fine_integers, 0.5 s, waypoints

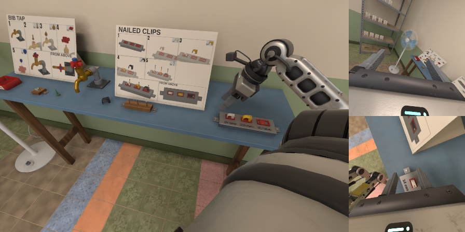R 308 -458 92, 37 20 -91, 46 -89 0, 49. L 327 499 424, 99 9 -7, 10 -97 23, 110. Head -40 44. Camera 103 -52 431, 55 -46 -70, -64 -77 0
30849,-45796,9195,-28850,-7101,-6402,4936,32651,49939,42391,21970,3593,20711,11000,-6985,7754

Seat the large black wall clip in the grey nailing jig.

34348,-43052,9472,-29118,-6060,-6733,5250,32654,49900,42404,21967,3593,20715,11000,-6979,7754
